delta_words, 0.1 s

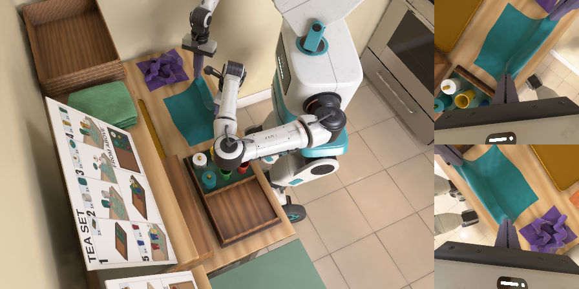R -54 1117 971, -7 98 -18, -93 0 36, 1. L 30 1116 782, -17 98 7, 36 0 93, 2. Base. Camera 1230, 2 87 49, 100 -3 0

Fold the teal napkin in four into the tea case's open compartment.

R right 6 down 4 away 3 tipaway 1 close 1 L right 5 down 5 away 2 tipright 1 close 2 B500500500
